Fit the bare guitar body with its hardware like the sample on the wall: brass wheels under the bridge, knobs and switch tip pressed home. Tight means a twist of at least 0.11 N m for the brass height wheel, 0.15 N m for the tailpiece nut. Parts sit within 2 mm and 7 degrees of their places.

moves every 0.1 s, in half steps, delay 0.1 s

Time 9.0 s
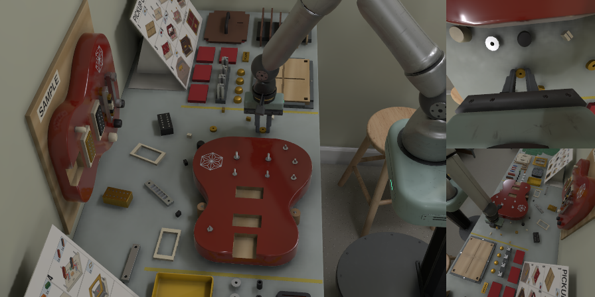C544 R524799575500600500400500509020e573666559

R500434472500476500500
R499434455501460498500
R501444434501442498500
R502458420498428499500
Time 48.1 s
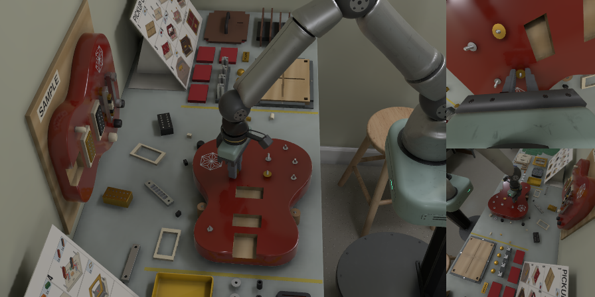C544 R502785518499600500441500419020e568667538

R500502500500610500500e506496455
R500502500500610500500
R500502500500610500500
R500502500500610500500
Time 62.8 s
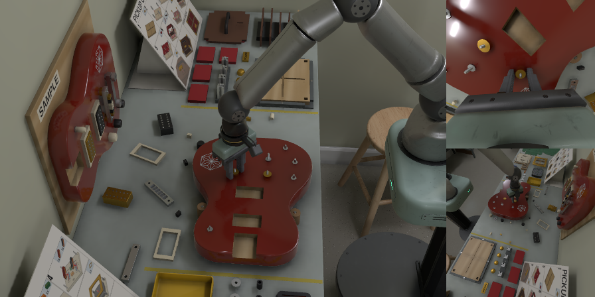C544 R502786518500600500439500421028e567668538

R501498498500438500500
R499500502498480499500
R500500500
R500500500500500500473
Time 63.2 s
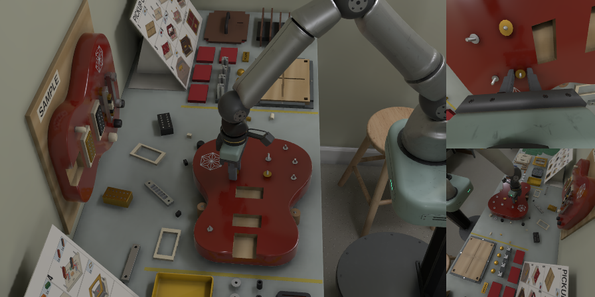C544 R502786518500600500473500404028e567668541

hold
hold
hold
R500500500500508500500
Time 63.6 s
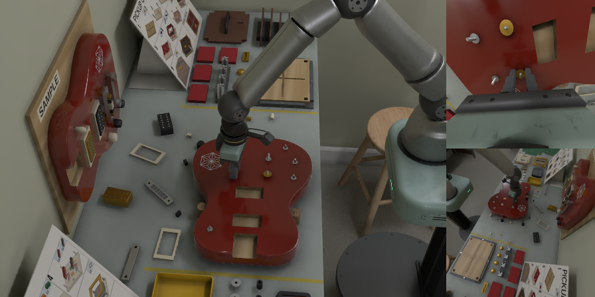C544 R502786518500600500473500404020e567668541

R500500500500548500500
R500500500500588500500
R500500500502604501500
R500500500502608501500
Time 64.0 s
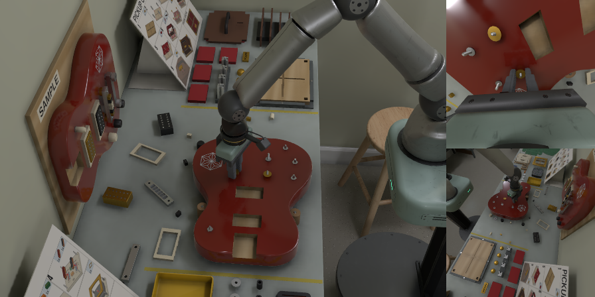C544 R502786518500600500434500425020e568667536

R500500500500608500500e505496457
R500500500500608500500
R500500500502608501500
R500500500500608500500
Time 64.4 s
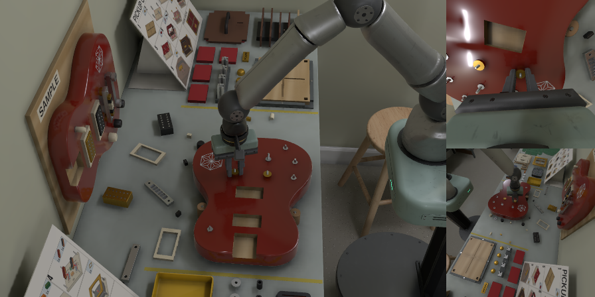C544 R502786518500600500400500499020e569666527

R500500500500608500500
R500500500500608500500
R500500500500608500500
R500500500501608498500
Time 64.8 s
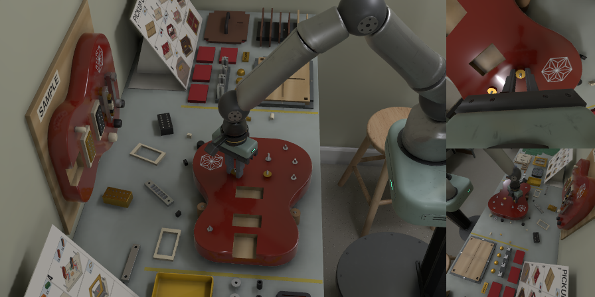C544 R502786518500600500433500574020e570667519

R500500500500608500500e505508457
R500500500502610501500
R500500500502608501500
R500498500500608500500
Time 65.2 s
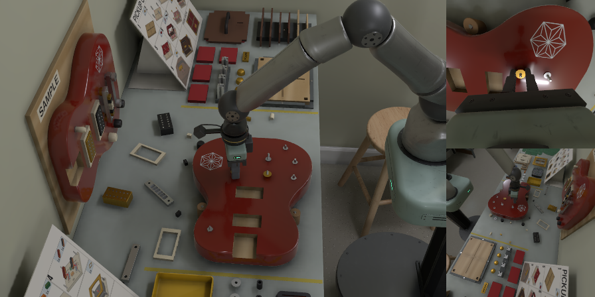C544 R502786518500600500510500599020e571669510

R500498500500608500500
R500498500500608500500
R500498500500608500500
R500498500502608501500e504518455
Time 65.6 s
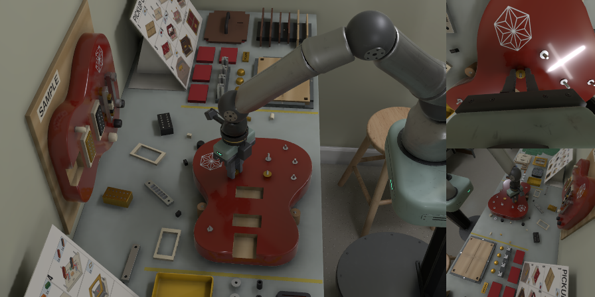C544 R502786518500600500581500559020e572671503

R500498500500608500500
R500498500500608500500
R500498500500608500500
R500498500502608501500
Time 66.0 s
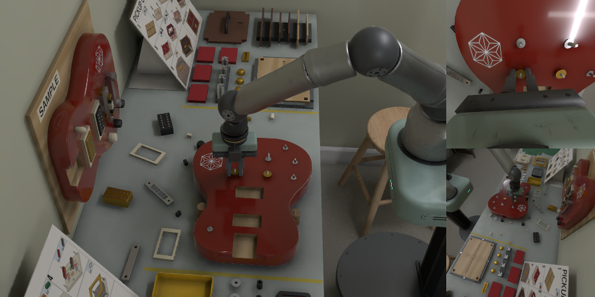C544 R502786518500600500598500480020e573676494

R500498500502608501500e505528457
R500498500500608500500
R500498500500610500500
R500498500500608500500
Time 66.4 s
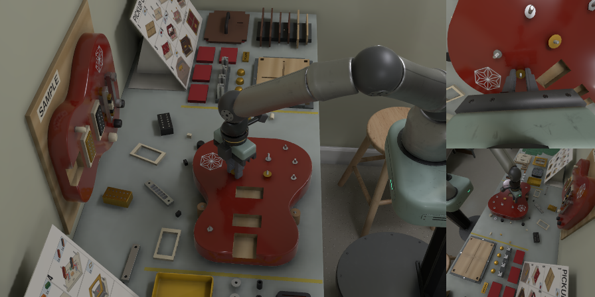C544 R502786518500600500550500414020e573682485

R500498500500608500500e503532463
R498498499500602500500
R498498499502562501500
R498498499500520500500
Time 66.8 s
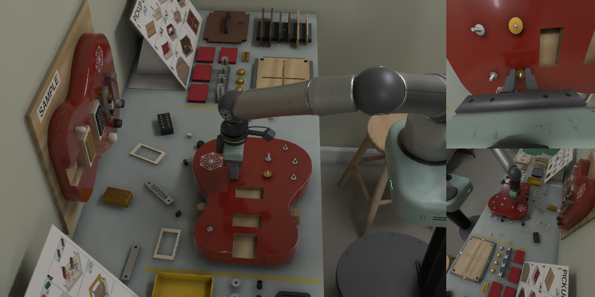C544 R502786518500600500476500403020e574688479

R498498499500502500500
hold
R498498499500498500510
R498498499500498500508
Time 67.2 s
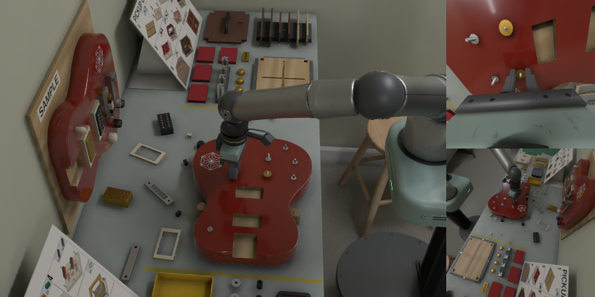C544 R502786518500600500473500404020e574688479

hold
R502500501
R502500501500492500500
R502500501500454500500
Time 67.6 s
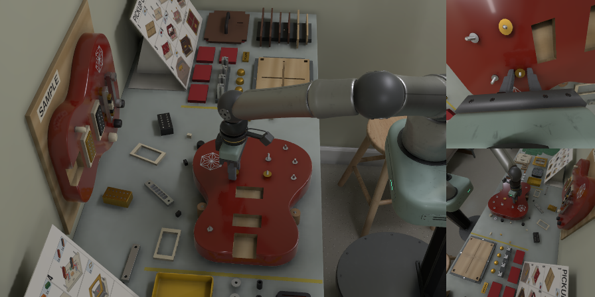C544 R502786518500600500474500403028e574687479

R502500501500412500500
R499500502500394500500
R498500499500392500500e497474531
R500500500500392500500
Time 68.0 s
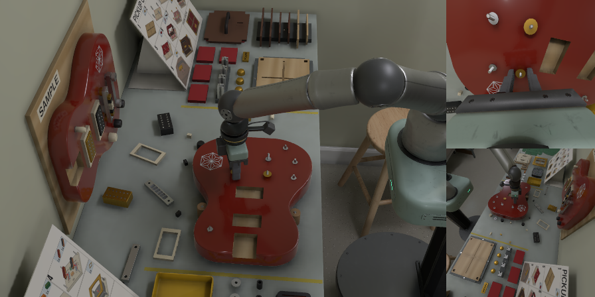C544 R502786518500600500538500408028e573681486

R502500501500392500500
R500500500500392500500
R500500500500392500500e496480535
R500500500498392499500
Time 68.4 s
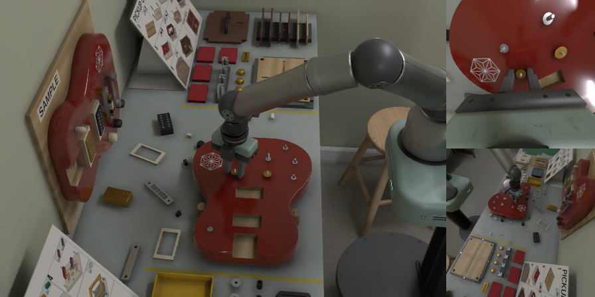C544 R502786518500600500594500466028e573675494

R500500500501392498500
R498498499500392500500
R501500498498392499500
R501500503500392500500
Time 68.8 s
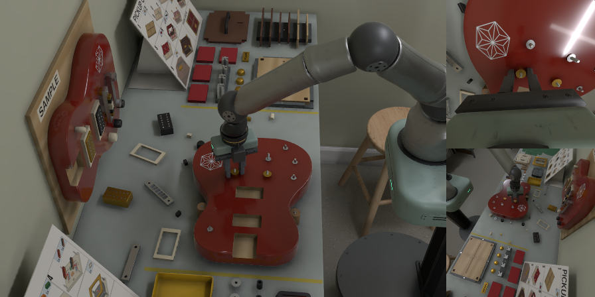C544 R502786518500600500588500548028e572671503

R500500500500392500500e496488533
R500500500500392500500
R500500500500392500500
R500500500500392500500
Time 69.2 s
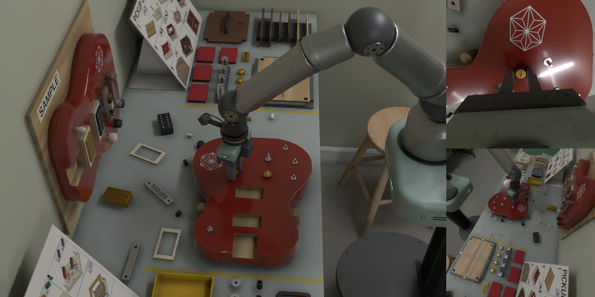C544 R502786518500600500523500597028e571668511

R500500500501392498500
R500500500501392498500
R500500500498392499500
R502500501498392499500e496496533
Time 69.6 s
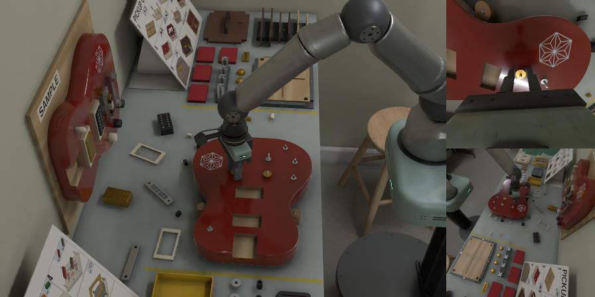C544 R502786518500600500443500582028e570667520

R500500500500392500500
R501500498500392500500
R499500502500392500500
R499500502500392500500
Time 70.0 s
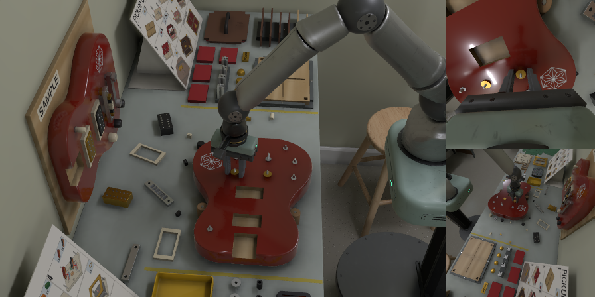C544 R502786518500600500401500513028e569667527

R500500500498392499500
R500502500498392499500
R500502500500392500500e495504530
R501500498500392500500
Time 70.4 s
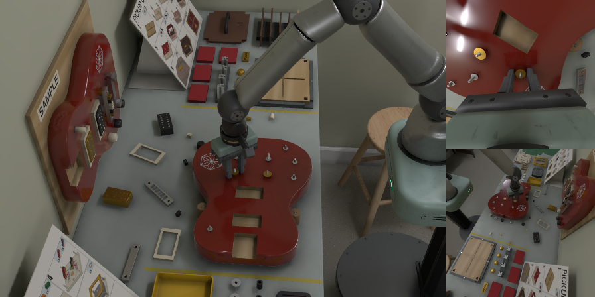C544 R502786518500600500424500435028e567667536

R501500498500400500500
R499500502500438500500
hold
hold
